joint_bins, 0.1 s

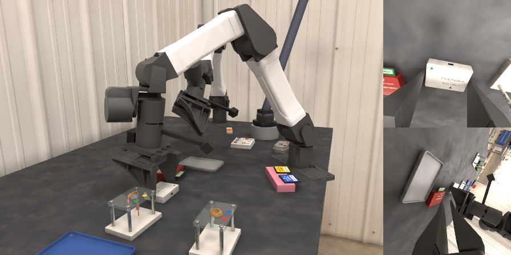R joints 58 23 107 -7 86 56, 303 184 91, 39 75 -53, -26 64 72, 12. L joints -7 32 86 56 84 -49, 454 362 18, 11 -10 -99, 67 74 0, 75. Camera 568 998 303, -27 -94 -23, -96 28 -2

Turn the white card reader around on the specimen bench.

128 128 128 128 128 128 41 128 128 128 128 128 129 224
